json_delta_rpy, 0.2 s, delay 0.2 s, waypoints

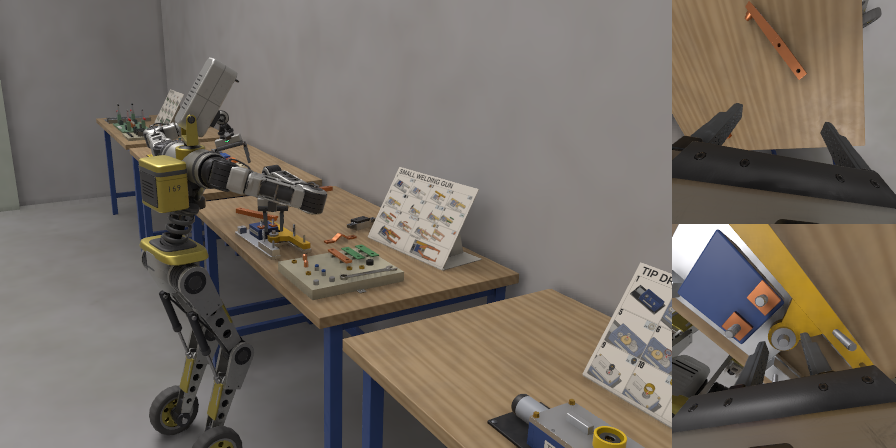R 298 -124 919, 1 1 -100, 79 -61 0, 46. L 434 383 1059, 19 -17 -97, -76 60 -26, 110. Base. Camera -953 -2074 1664, 59 75 -30, 78 -62 0

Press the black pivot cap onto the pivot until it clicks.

{"right": {"position": {"x": 4.9, "y": -42.1, "z": 50.0}, "rotation": {"roll": -0.4, "pitch": 0.3, "yaw": 0.0}}, "left": {"position": {"x": -0.3, "y": -0.1, "z": 0.3}, "rotation": {"roll": -0.1, "pitch": -0.1, "yaw": -0.3}}, "base": {"forward": -0.5, "left": 0.0, "turn_left": 0.0}}
